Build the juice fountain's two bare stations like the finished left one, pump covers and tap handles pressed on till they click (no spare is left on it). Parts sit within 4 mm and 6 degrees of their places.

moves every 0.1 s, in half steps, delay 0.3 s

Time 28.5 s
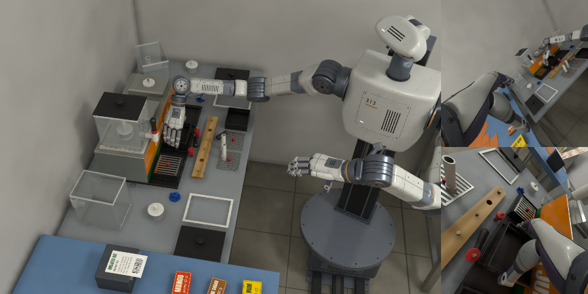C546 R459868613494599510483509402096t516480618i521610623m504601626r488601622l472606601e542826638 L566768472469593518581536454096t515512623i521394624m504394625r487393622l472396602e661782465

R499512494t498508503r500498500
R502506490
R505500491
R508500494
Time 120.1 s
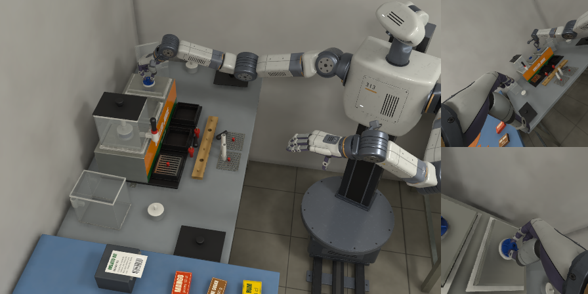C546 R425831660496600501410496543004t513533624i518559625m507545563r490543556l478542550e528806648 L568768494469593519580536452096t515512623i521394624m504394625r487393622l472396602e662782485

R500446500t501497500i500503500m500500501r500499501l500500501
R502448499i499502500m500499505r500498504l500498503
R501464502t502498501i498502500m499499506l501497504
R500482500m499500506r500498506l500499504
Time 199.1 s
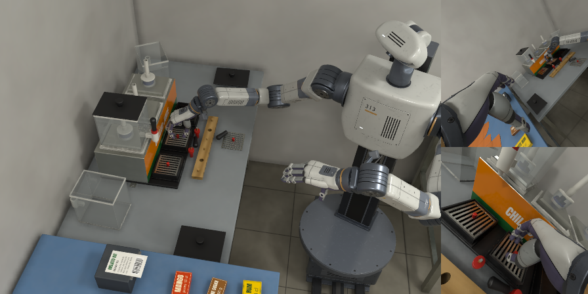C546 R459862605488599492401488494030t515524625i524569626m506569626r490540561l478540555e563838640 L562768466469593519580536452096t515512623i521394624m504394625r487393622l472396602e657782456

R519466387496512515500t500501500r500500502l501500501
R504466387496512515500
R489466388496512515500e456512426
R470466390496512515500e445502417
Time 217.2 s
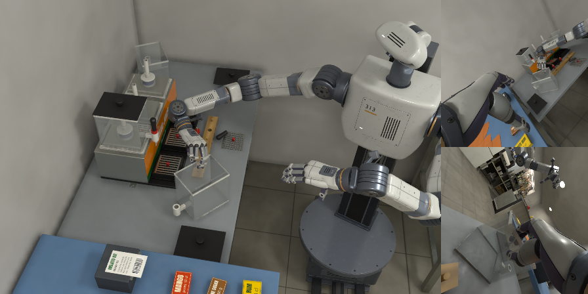C546 R481848553500578438568455443018t515530625i524564625m506563626r490540566l478539560e533817630 L562768466469593519580536452096t515512623i521394624m504394625r487393622l472396602e656782456

Rt500505500i500501500m500494500
Rt500505500i500502500
Rt500505498i499497499m500497498
Rt501512495i499491498m500494496r500500497l501500498
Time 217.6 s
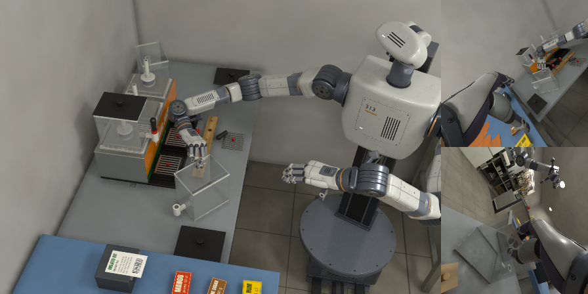C546 R481848553500578438568455443006t515536625i524558626m506555626r490540566l478539560e533817630 L562768466469593519580536452096t515512623i521394624m504394625r487393622l472396602e656782456

Rt502519491i498488496m499489493
Rt502520492r500500497l501501497
Rt502520492m499489494r500500497l501500497
Rt503520492i499494498r500500497
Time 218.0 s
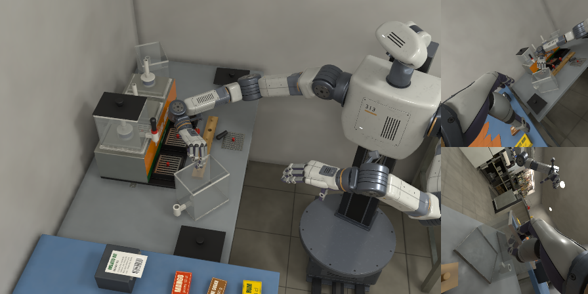C546 R481848553500578438568455443002t515538624i523556625m506554626r490540566l478539559e533817630 L562768466469593519580536452096t515512623i521394624m504394625r487393622l472396602e656782456

Rr500500497l500500498
Rr500500497l500500498
hold
R501496502m497488493r500501497l500501498
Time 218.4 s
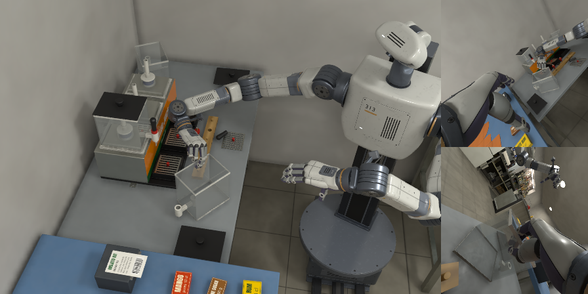C546 R481848553500579438568455442000t515539624i523553624m507553625r490540562l479539556e533817630 L562768466469593519580536452096t515512623i521394624m504394625r487393622l472396602e656782456

R501488502
R500476500
R502466499497498499500i499495498r500501499l500501498
R502464499
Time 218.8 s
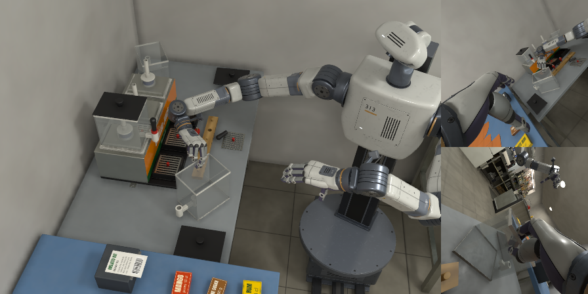C546 R481848553500579438568455442000t515539624i523553624m507553625r490540559l479540553e533817630 L562768466469593519580536452096t515512623i521394624m504394625r487393622l472396602e656782456

R501472502497500499500
R501484502r500501499
R500492500497500499500
hold
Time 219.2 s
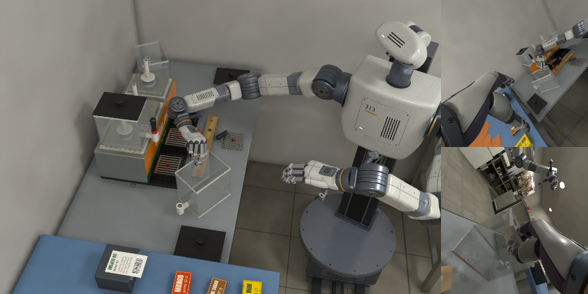C546 R481843553500578438569455443000t514539624i523553624m503553625r490541557l478541551e533815631 L562768466469593519580536452096t515512623i521394624m504394625r487393622l472396602e656782456

R500496500
hold
hold
hold
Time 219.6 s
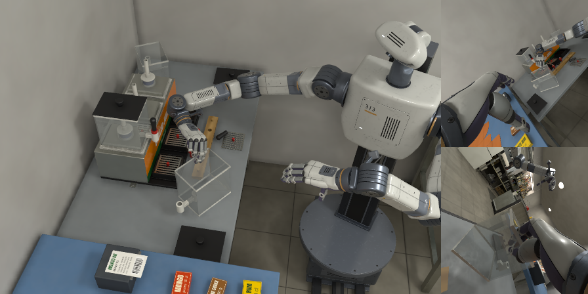C546 R481841553500578438568454443000t514539624i523553624m503553625r490542556l478541551e533815631 L562768466469593519580536452096t515512623i521394624m504394625r487393622l472396602e656782456

R500480500497502499500
R501464497497504499500e499486512
R500462496498508501500e502486514
R498476492500512500500e509496514
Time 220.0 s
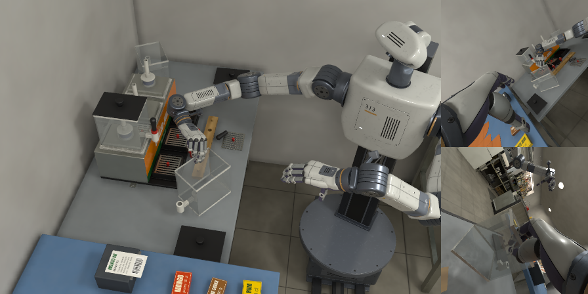C546 R481840553500578438568454443000t514539624i523553624m503553625r490542556l478541551e533815631 L562768466469593519580536452096t515512623i521394624m504394625r487393622l472396602e656782456

R498490486500522500500
R495498480498528501500
R493500477498536501500t503519492m502487492r499501499l500501500
R492500475498538501500
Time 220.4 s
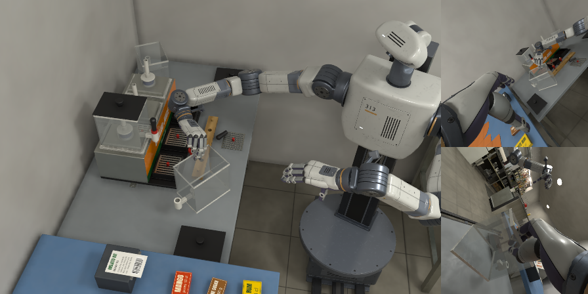C546 R481835552496578438565454439000t514539624i523553624m503553626r490542556l478541551e533813633 L562768466469593519580536452096t515512623i521394624m504394625r487393622l472396602e657782456

R493500472498540501500
R493500472498540501500e525512521
R493502472498540501500
R492500473498540501500
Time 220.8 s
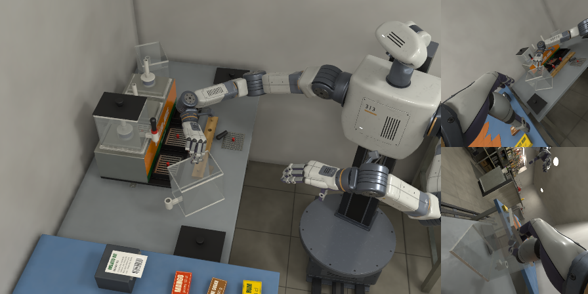C546 R478835547481578441548455425000t514539624i523553624m504554626r490543556l478542551e538817637 L562768466469593519580536452096t515512623i521394624m504394625r487393622l472396602e657782456

R493500472498540501500
R493500472499540503500
R491500471499542503500
R491500471499542503500
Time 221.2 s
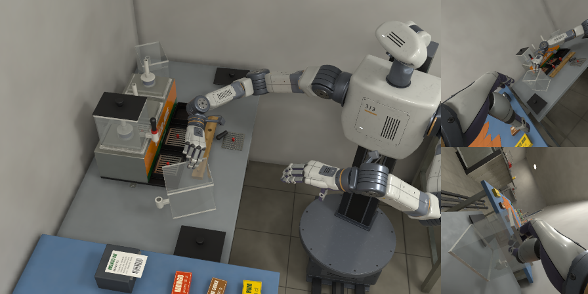C546 R476836542466579449526455414000t514539624i523553624m504554626r489543556l478542551e542819641 L562768466469593519580536452096t515512623i521394624m504394625r487393622l472396602e656782456

R493500472498538501500
R495500471498534501500
R493500472498536501500
R489498472499540503500
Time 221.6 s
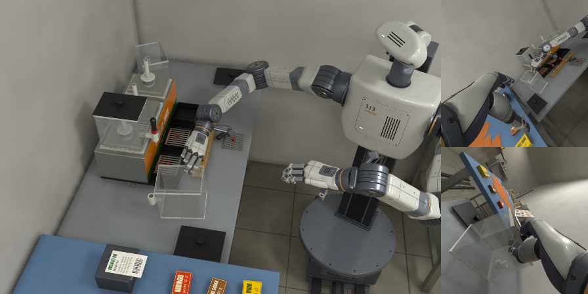C546 R474836537452579461502456410000t514539624i523553624m504554626r489543556l478542551e542813644 L562768466469593519580536452096t515512623i521394624m504394625r487393622l472396602e656782456

R489498472499542503500m501485491
R488498470499540503500
R490500469499540503500
R490500469500540504500
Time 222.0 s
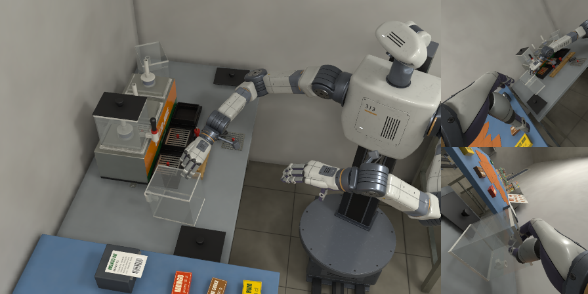C546 R472837532444579474480456413000t514539623i523553624m504554626r489543556l478542551e541819639 L562768466469593519580536452096t515512623i521394624m504394625r487393622l472396602e657782456

R490500469500542504500
R488500470501542502500
R488500470501542502500
R488500470502540504500
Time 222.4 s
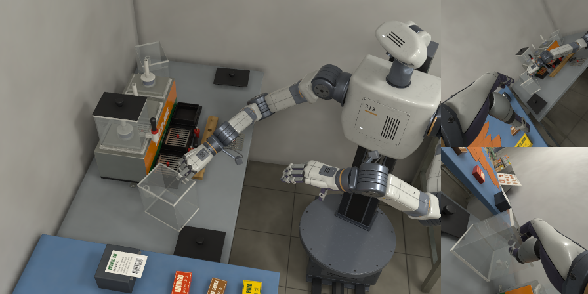C546 R470837526439578490457456421000t514539623i523553624m503554625r489543556l478542551e544836622 L562768466469593519580536452096t515512623i521394624m504394625r487393622l472396602e656782456

R488500470502540504500
R488500470502540504500m502485491
R490500469501540502500
R490500469501540502500
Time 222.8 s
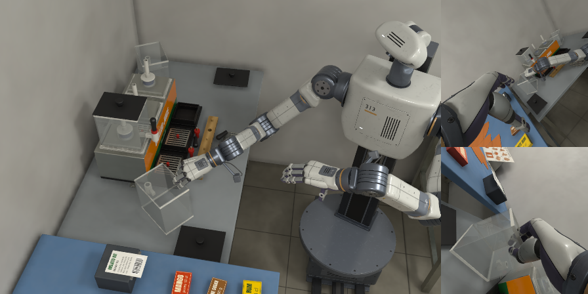C546 R467838521438578508437456436000t514539623i523553624m503553625r489543556l478542551e547845602 L562768466469593519580536452096t515512623i521394624m504394625r487393622l472396602e657782456

R488500470502540504500t501519493m497487493
R485500469502540504500
R485500469500540504500i499497499m496485491
R487500468499540503500t503519492m498483489
